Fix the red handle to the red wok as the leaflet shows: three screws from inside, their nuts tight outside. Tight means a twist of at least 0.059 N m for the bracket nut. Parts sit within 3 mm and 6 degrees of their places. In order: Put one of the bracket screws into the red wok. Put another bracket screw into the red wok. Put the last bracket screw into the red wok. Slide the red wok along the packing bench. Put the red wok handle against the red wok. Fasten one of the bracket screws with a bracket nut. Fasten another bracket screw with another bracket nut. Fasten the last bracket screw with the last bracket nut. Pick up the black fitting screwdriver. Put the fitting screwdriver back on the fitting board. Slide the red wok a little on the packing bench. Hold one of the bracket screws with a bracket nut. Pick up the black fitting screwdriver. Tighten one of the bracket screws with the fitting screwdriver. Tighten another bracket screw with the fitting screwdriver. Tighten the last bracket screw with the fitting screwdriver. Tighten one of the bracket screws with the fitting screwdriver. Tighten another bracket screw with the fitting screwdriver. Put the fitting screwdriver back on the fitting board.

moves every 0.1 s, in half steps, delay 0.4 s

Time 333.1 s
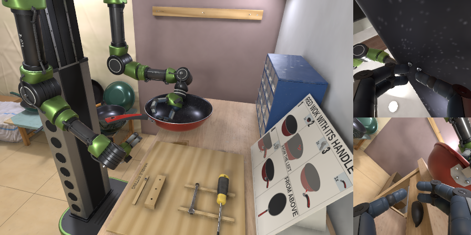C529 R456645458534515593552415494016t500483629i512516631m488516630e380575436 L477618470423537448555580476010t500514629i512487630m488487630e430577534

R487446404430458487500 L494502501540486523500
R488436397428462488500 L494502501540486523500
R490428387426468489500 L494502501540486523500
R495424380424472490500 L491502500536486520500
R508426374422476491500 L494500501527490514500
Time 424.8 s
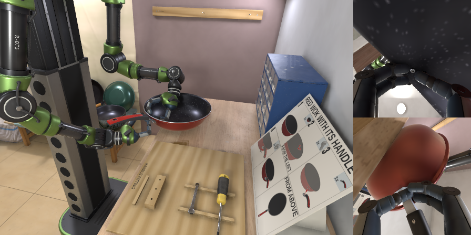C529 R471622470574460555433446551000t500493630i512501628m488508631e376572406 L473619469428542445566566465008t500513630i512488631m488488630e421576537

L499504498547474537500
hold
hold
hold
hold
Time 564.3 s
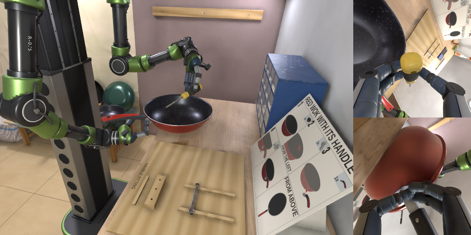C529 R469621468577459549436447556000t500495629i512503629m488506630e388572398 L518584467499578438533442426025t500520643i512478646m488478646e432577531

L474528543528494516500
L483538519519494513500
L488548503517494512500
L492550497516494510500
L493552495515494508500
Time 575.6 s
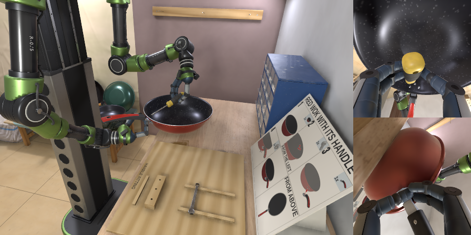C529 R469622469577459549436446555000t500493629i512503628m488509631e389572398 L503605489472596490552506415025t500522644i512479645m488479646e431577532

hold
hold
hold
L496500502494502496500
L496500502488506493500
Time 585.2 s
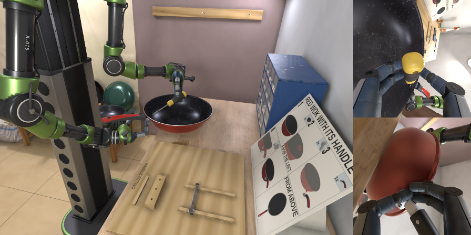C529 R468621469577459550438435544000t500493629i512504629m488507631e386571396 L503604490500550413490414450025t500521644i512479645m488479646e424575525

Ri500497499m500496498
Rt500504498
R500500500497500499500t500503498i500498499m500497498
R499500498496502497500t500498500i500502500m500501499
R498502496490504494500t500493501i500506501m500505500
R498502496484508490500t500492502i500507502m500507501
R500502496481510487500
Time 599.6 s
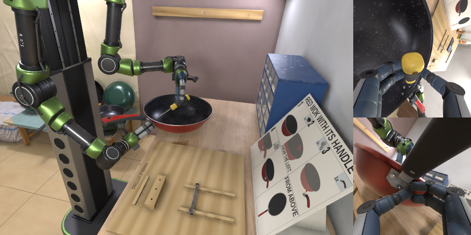C529 R476622459577459549521443420000t500492629i512508631m488504629e378574433 L507604481501570428510428431025t500521644i512479645m488479646e419574528

hold
hold
hold
L498500501491504495500
L496500502484508490500
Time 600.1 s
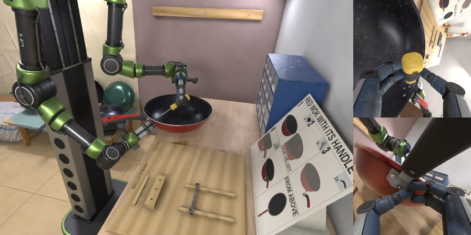C529 R476622459577459549521443420000t500492629i512508631m488504629e378574433 L507604481502557418497418443025t500521644i512479645m488479646e422575527

L496502502472512483500
L498504501465516477500
L498504501462518476500
L498502501465518477500
L498500501474512484500
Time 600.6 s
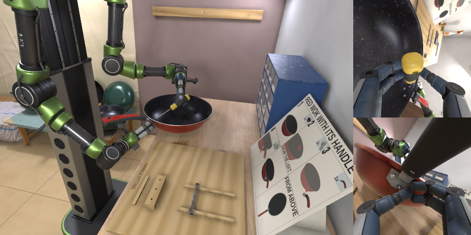C529 R476622459577459549521443420000t500492629i512508631m488504629e378574433 L507604481502552415492415448025t500521644i512479645m488479646e423575527

L497500499487508491500
hold
hold
hold
L497500499504498503500
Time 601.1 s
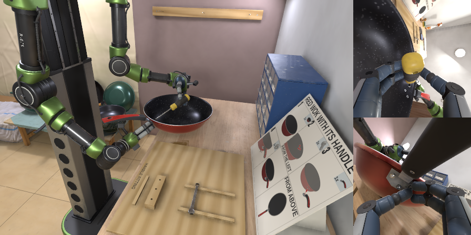C529 R476622459577459549521443420000t500492629i512508631m488504629e378574433 L507604482499533405476408469025t500521644i512479645m488479646e430577528

L497498499509496505500
L497498499512494507500
Ri500496497 L497498499512494507500
L500498500510496506500
L504496503
L507494505
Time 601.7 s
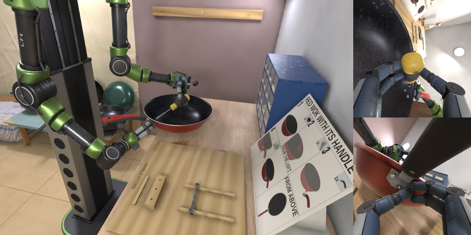C529 R476622459577459549521443420000t500492629i512508631m488504629e378574433 L507604481498532405475408469025t500521644i512479645m488479646e431577528

L510494506
hold
hold
hold
hold
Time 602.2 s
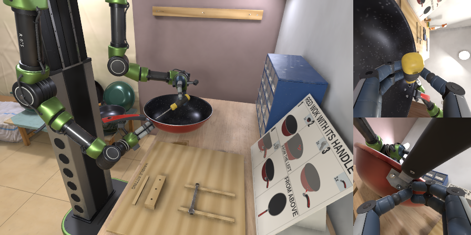C529 R476622459577459549521443420000t500492629i512508631m488504629e378574433 L507604482499538407479409463025t500521644i512479645m488479646e429576528

L501496502504496505500
L502494504511492510500
L502492504521488516500
L500494500529486519500
L499496498539482526500
L498496496546478531500
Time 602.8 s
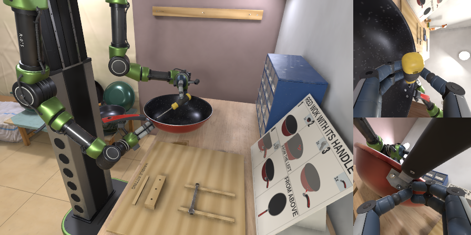C529 R476622459577459549521443420000t500492629i512508631m488504629e378574433 L509604482500538408479410463025t500521644i512479645m488479646e430576528

L500494496552474535500
L500494496555472536500
L503494496557470535500
L501496497558470537500
L503496496558470537500
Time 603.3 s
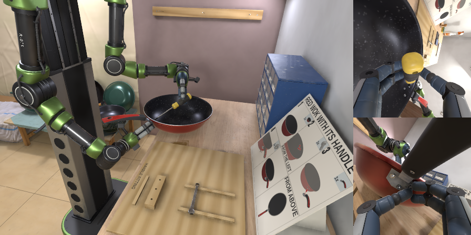C529 R476622459577459549521443420000t500492629i512508631m488504629e378574433 L509604483501558418497418442025t500521644i512479645m488479646e424576527

L503496496558470537500
L503496496558470537500
L503498496558470537500
L503498496558470537500
L503498496558470537500
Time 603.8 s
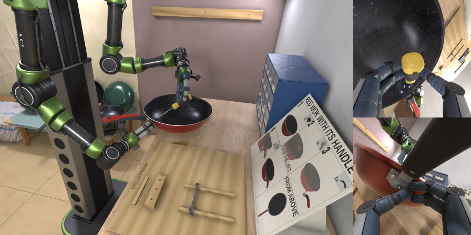C529 R476622459577459549521443420000t500492629i512508631m488504629e378574433 L509604482497583444526447419025t500521644i512479645m488479646e421575530

L503498496554472534500
L503498496549476532500
L501500497542480527500
L500498500533484522500
L498498501522488514500
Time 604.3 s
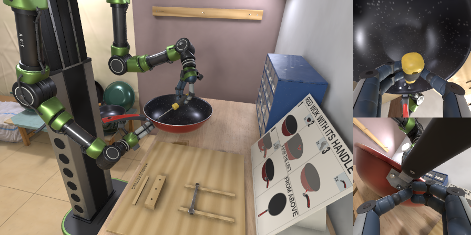C529 R476622459577459549521443420000t500492629i512508631m488504629e378574433 L509604483479596483553496415025t500521644i512479645m488479646e433577532

L498498501
hold
hold
hold
L495496498500502500500
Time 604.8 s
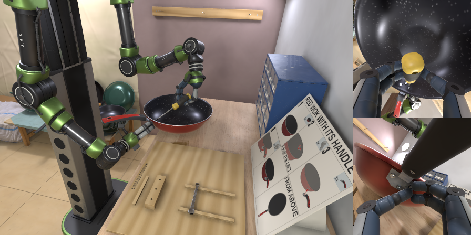C529 R476622459577459549521443420000t500492629i512508631m488504629e378574433 L510604483462592505562529427025t500521644i512479645m488479646e446577527

L493492495
L490494494
L491496495
L492500497
L495500498498500501500
L495500498
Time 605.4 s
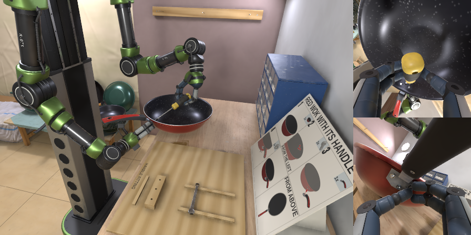C529 R476622459577459549521443420000t500492629i512508631m488504629e378574433 L509604482461592507562532428025t500521644i512479645m488479646e447577527

L495500498
L495500498
hold
hold
hold
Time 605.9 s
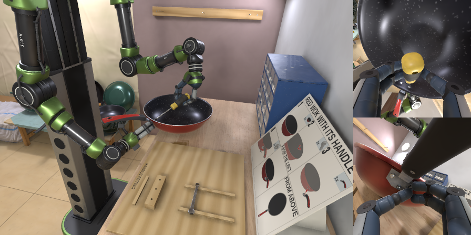C529 R476622459577459549521443420000t500492629i512508631m488504629e378574433 L508604482461592507562532428025t500521644i512479645m488479646e447577527

L496500500
hold
hold
hold
hold
L496498500494504496500
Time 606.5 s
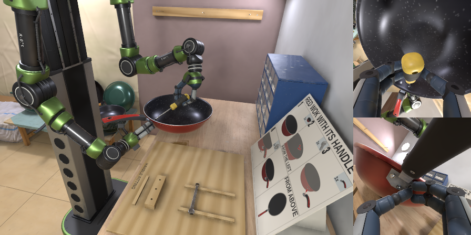C529 R476622459577459549521443420000t500492629i512508631m488504629e378574433 L507604481461592506562531428025t500521644i512479645m488479646e446577527

L496498500484508490500
L494498501472514483500
L493498503464518475500
L494498505461520474500
L495498504464518475500
L496498502474512484500
hold
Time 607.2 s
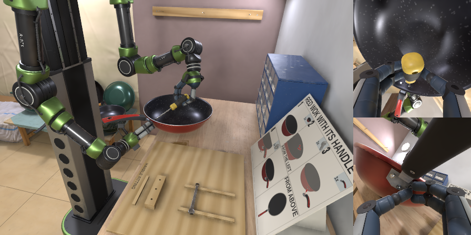C529 R476622459577459549521443420000t500492629i512508631m488504629e378574433 L507604481464593503561526425025t500521644i512479645m488479646e443577529

L498500501
L498500501
hold
hold
L498498501494502496500
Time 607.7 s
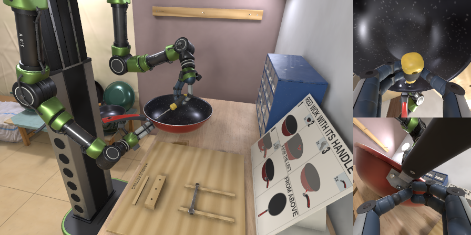C529 R476622459577459549521443420000t500492629i512508631m488504629e378574433 L507604481478596484553498415025t500521644i512479645m488479646e432577533

L498498501490506494500
L496498502484508490500
L496498502481510487500
hold
L498500501490504494500
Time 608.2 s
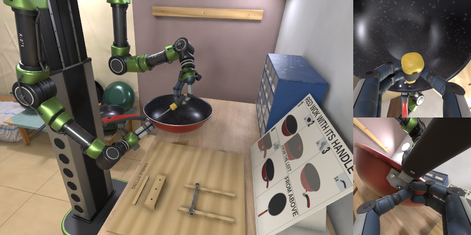C529 R476622459577459549521443420000t500492629i512508631m488504629e378574433 L507604481479596482553496415025t500521644i512479645m488479646e432577533

L498500501
hold
hold
hold
L498498501494504496500
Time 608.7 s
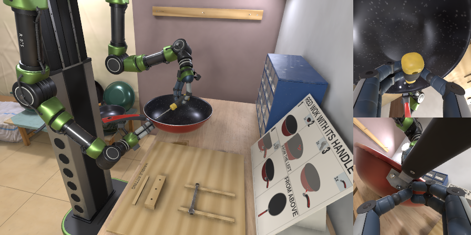C529 R476622459577459549521443420000t500492629i512508631m488504629e378574433 L507604481484595474548484414025t500521644i512479645m488479646e427576533

L496498500490506494500
L496500502484508490500
L496500502481510489500
L496500502484508490500
hold
hold
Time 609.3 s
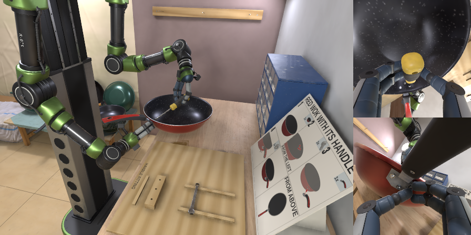C529 R476622459577459549521443420000t500492629i512508631m488504629e378574433 L507604481485595471546480413025t500521644i512479645m488479646e426576533

hold
L497500499500500500500
hold
hold
L498498501495502498500
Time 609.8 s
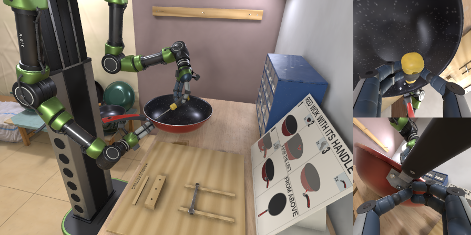C529 R476622459577459549521443420000t500492629i512508631m488504629e378574433 L507604481489593464542471414025t500521644i512479645m488479646e423575533

L496500502490506494500
L496500502484508490500
L496500502481510487500
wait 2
L497498499496502497500
hold
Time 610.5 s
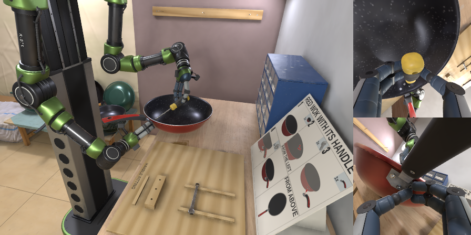C529 R476622459577459549521443420000t500492629i512508631m488504629e378574433 L507604481491591460539467414025t500521644i512479645m488479646e422575533

hold
L498500501
hold
L498500501496502497500
L498500501488506493500
L496500502478510486500
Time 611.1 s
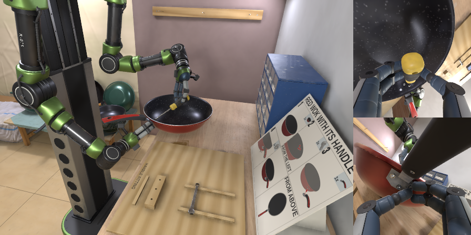C529 R476622459577459549521443420000t500492629i512508631m488504629e378574433 L507604481493589455535459416025t500521644i512479645m488479646e420575532

L495502503471514481500
L496500502473514482500
L496500502481510487500
hold
hold
hold
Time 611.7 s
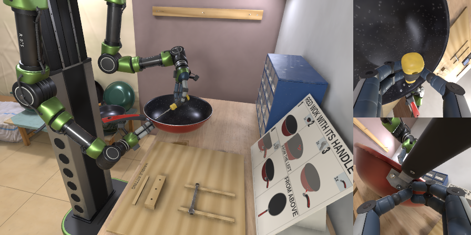C529 R476622459577459549521443420000t500492629i512508631m488504629e378574433 L507604481496584447528450418025t500521644i512479645m488479646e418574531

hold
L497500499496502497500
L498500501490506494500
L498500501484508490500
L498500501481510487500
hold
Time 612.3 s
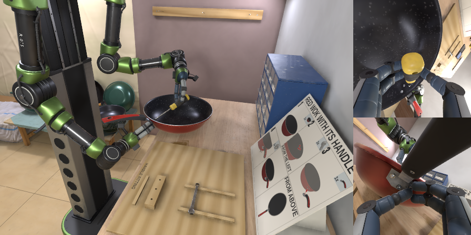C529 R476622459577459549521443420000t500492629i512508631m488504629e378574433 L507604481499580440522441422025t500521644i512479645m488479646e417574530

L498500501490504494500
hold
hold
hold
hold
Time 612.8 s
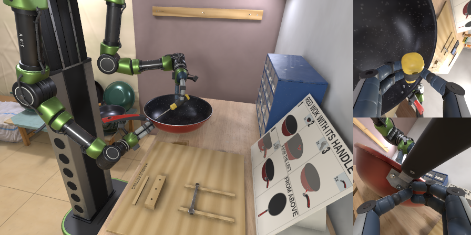C529 R476622459577459549521443420000t500492629i512508631m488504629e378574433 L507604481500574433515434427025t500521644i512479645m488479646e418574529

L497500499493506495500
L498500501484510490500
L496502502474514484500
L496502502469514482500
L496502502475512485500
hold
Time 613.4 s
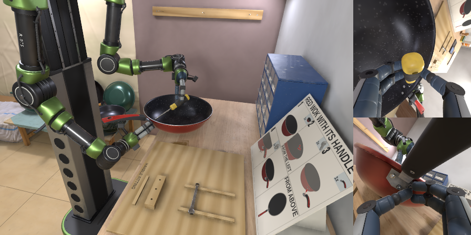C529 R476622459577459549521443420000t500492629i512508631m488504629e378574433 L507604481501572431513432428025t500521644i512479645m488479646e418574528

hold
hold
hold
L497500499496502495500
L497500499490504494500
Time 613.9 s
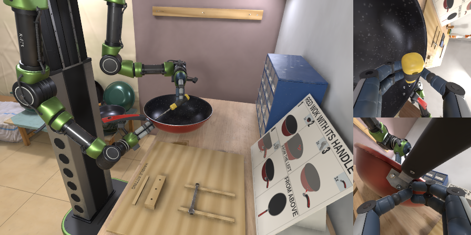C529 R476622459577459549521443420000t500492629i512508631m488504629e378574433 L507604482502560420500420440025t500521644i512479645m488479646e420575527

L498502501484508490500
L498502501481510489500
L498502501484508490500
hold
hold
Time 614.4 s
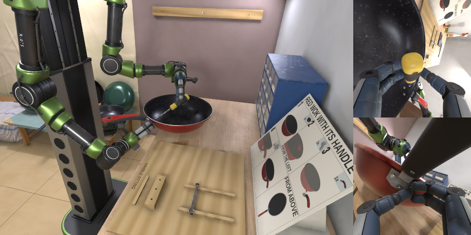C529 R476622459577459549521443420000t500492629i512508631m488504629e378574433 L507604482502557418497418443025t500521644i512479645m488479646e421575527

hold
hold
L497498499506498504500
L499498498512496507500
L498498496516494510500
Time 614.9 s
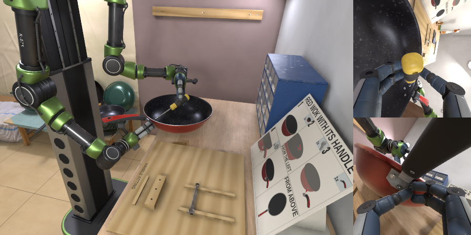C529 R476622459577459549521443420000t500492629i512508631m488504629e378574433 L507604482501550414491414450025t500521644i512479645m488479646e423575527

L499498498516492510500
L500496500
L504494503506496504500
L507494505
L508494507
hold
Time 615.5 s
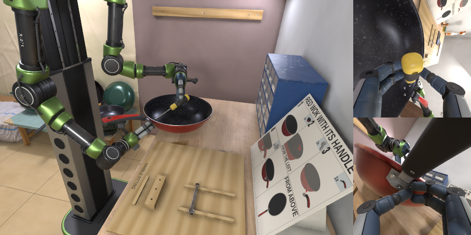C529 R476622459577459549521443420000t500492629i512508631m488504629e378574433 L507604482501557418496418443025t500521644i512479645m488479646e422575527

hold
L501498502
hold
hold
hold
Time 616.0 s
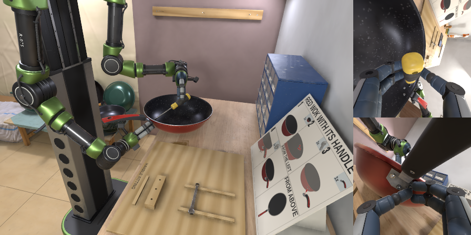C529 R476622459577459549521443420000t500492629i512508631m488504629e378574433 L508604482502559419499419441025t500521644i512479645m488479646e422575527

L500498500504498505500
L503496501511494508500
L503494501519490515500
L504496498527486518500
L500496496536482525500
L500498496544478527500
L500496496549476532500
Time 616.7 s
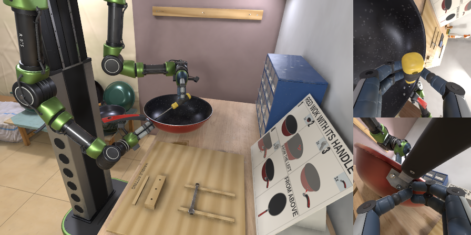C529 R476622459577459549521443420000t500492629i512508631m488504629e378574433 L508603483502561421501420439025t500521644i512479645m488479646e422575527

L503496496551474533500
L503496496554474534500
L503498496554474534500
L503498496554472534500
L503498496554472534500
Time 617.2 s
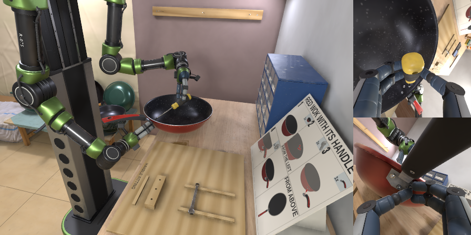C529 R476622459577459549521443420000t500492629i512508631m488504629e378574433 L509604482498579439521440423025t500521644i512479645m488479646e420575529

L503498496554472534500
L503498496554472534500
L504498498551474533500
L502500499545476529500
L502500499539480526500
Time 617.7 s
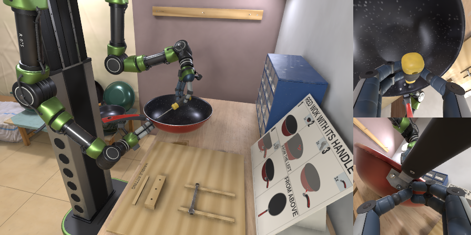C529 R476622459577459549521443420000t500492629i512508631m488504629e378574433 L509604482486594467544476413025t500521644i512479645m488479646e428576532

L499500498532484520500
hold
L497498499510496506500
hold
L498498501
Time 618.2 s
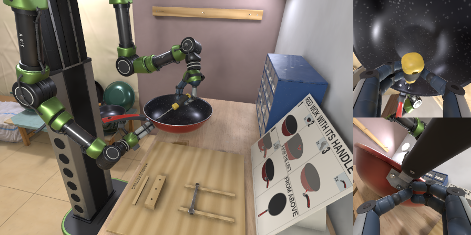C529 R476622459577459549521443420000t500492629i512508631m488504629e378574433 L509605483466594499561521423025t500521644i512479645m488479646e443577529

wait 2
L496494497
L493490495
L492492493501500502500
L491496495
L492498497
